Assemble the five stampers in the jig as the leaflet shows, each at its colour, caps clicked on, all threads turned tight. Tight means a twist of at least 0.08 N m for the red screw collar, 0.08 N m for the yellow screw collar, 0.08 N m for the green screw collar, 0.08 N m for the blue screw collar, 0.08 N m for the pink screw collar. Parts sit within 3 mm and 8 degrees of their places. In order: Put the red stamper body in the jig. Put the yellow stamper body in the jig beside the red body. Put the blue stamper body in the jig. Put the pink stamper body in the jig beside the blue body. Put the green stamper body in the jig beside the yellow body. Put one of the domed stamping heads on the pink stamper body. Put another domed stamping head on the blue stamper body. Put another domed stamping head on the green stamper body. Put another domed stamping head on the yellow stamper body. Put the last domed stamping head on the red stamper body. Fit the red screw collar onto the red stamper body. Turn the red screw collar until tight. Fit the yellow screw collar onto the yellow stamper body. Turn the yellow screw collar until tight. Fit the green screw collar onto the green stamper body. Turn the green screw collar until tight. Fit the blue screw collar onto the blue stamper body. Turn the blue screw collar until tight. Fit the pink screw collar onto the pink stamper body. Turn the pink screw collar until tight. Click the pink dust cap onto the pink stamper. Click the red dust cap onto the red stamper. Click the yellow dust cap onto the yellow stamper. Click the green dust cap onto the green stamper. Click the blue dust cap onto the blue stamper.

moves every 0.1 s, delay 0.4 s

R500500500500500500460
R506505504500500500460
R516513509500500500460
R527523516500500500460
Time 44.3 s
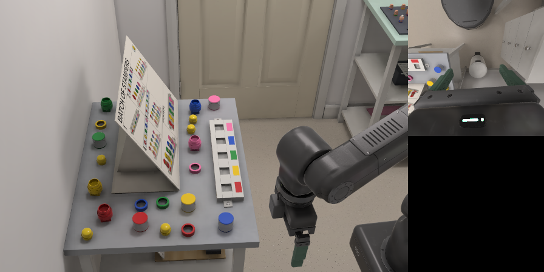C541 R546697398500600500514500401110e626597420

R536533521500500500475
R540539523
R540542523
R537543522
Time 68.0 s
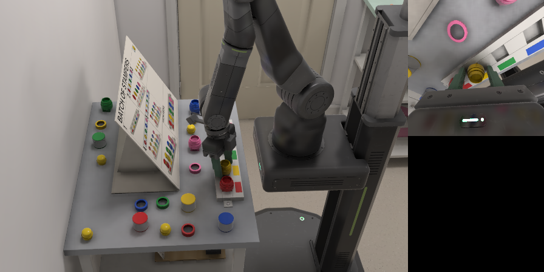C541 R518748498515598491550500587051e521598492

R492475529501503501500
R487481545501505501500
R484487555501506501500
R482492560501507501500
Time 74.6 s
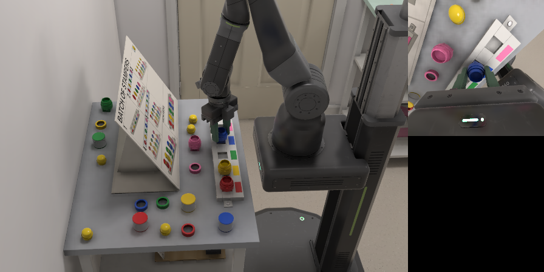C541 R516746531506600494571500570039e520596518

R500502500
hold
hold
R500501500500500500512
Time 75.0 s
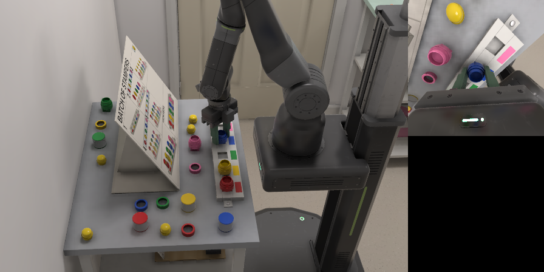C541 R516748531506600494571500571039e516598518

hold
hold
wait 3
R501493500
R501481500
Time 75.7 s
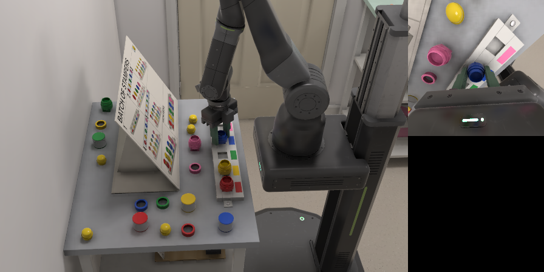C541 R516748531506600494571500571050e515598518

R494474498501498501507
R483473496502495502500
R469479493503493503500
R459487490503492504500
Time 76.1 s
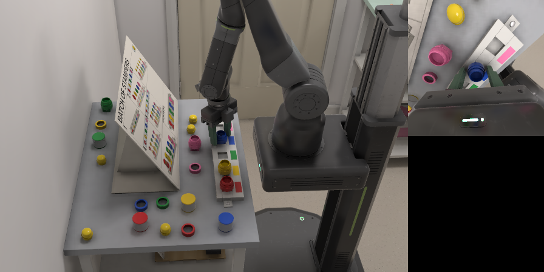C541 R516747531506600494571500571051e516598518

R460497490503492503500
R471507493502494503500
R484510496501497502500
hold
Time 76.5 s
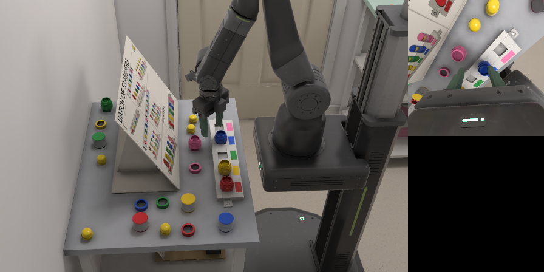C541 R507737529503600497565500576058e531591516

hold
hold
hold
hold
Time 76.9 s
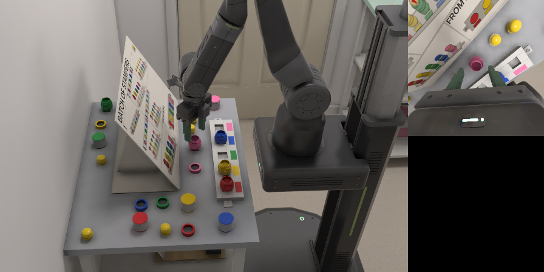C541 R496739526501600500559500580058e525593512

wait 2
R501512501
R501523501
R500525501
R500520500
R501512500
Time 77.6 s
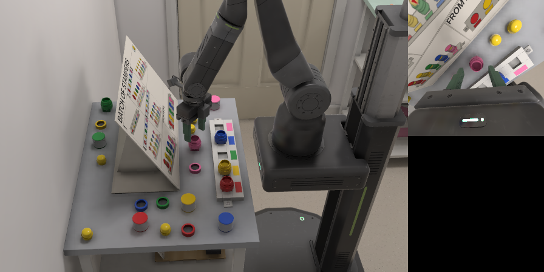C541 R496739526500600500560500580058e525593512

R501506500
hold
hold
R501499500500500500475
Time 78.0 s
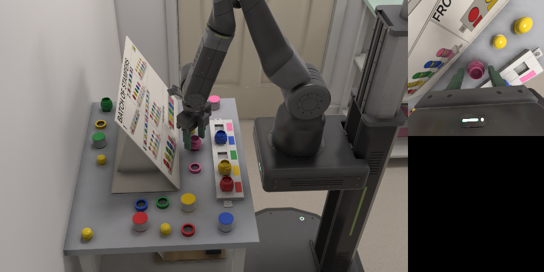C541 R496748526500600500560500580058e513600511

hold
hold
hold
hold
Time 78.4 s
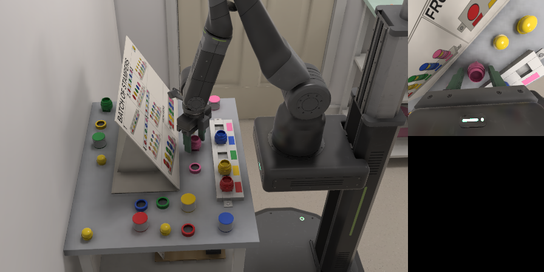C541 R496750526500600500560500580058e511601511

hold
R501498500
R501490501
R503481504
R509476513500499500500
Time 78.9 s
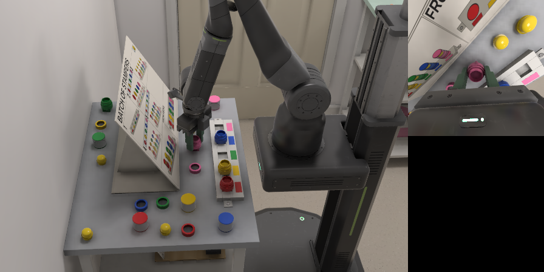C541 R496750526500600500560500580038e511601511

R516476523
R524481532500498500500
R530488536
R533498532501499500500
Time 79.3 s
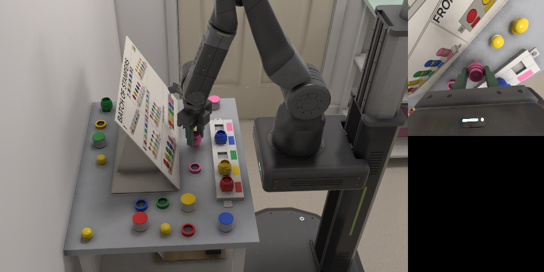C541 R497745527500600500559500580038e516598512

R531506525501499500500
R522512516
R513514508500499500500
R506510502
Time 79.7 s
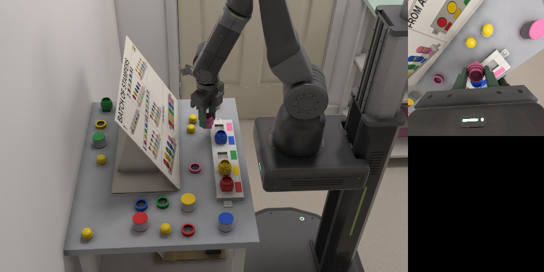C541 R507738541500600499558501582038e529592521

hold
hold
R501499500
R500500500
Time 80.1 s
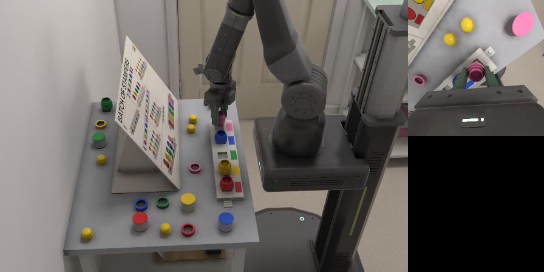C541 R515743547500600499557500582038e526594528

R500503500
R500506500500501500500
R500507501
R500506501
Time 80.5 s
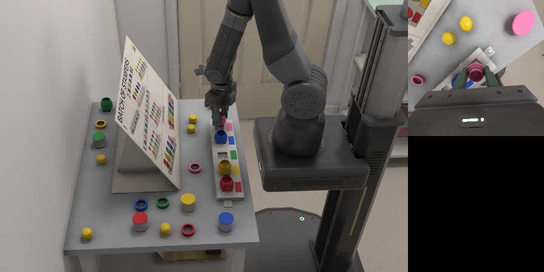C541 R516743547500600500556500583038e524594528

R500505500
R500505499
R500506500
R501505500
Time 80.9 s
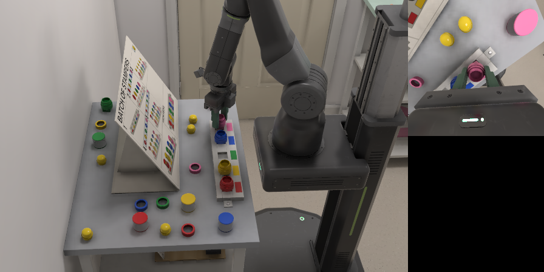C541 R515746547500600500557500582038e521596529

hold
hold
hold
R500500499501501500513
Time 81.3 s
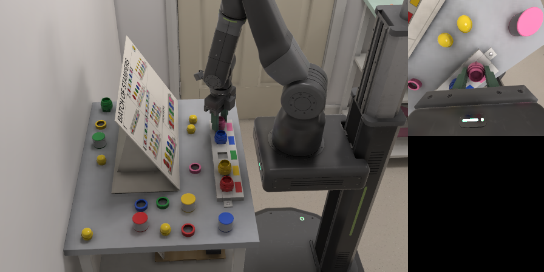C541 R515748547500600500557500582038e517598530

hold
R501500500500500500500
R501500500
hold
hold
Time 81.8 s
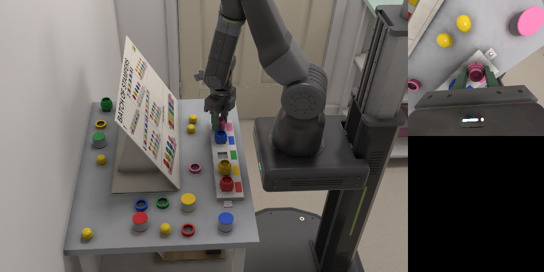C541 R515748547500600500558500582038e516599530

R500493500
R500482500
R496475506499502498463
R488474516496505495500
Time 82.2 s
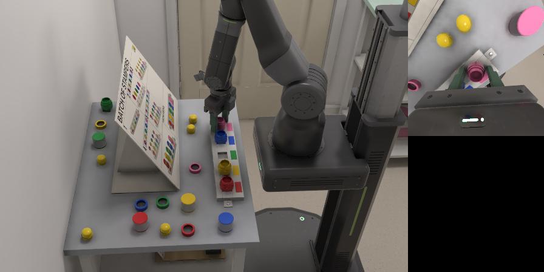C541 R515748547500600500558500582051e516599530

R479478529493509492500
R472483539491512490500
R468487544490514489500
R467488546489514489500
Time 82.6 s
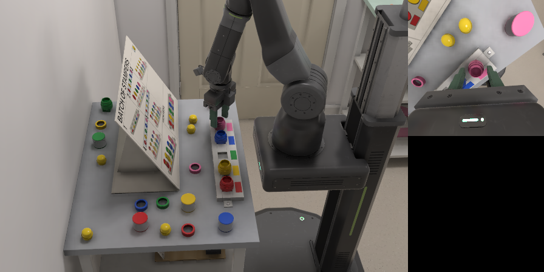C541 R514742548501600500558500581051e525594529

R467489545488514489500
R467490545487514490500
R466491544487514491500
R466491543487514491500
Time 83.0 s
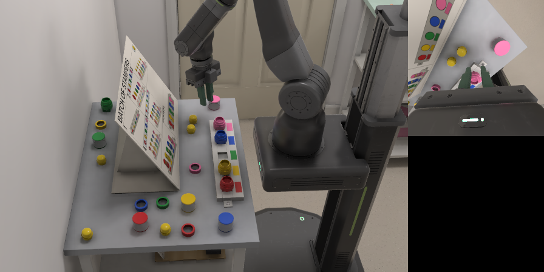C541 R503734563513598486571501571014e526595539

R464492537487514492500
R462495529486513493500
R461499516486511494500
R461504501487509495500
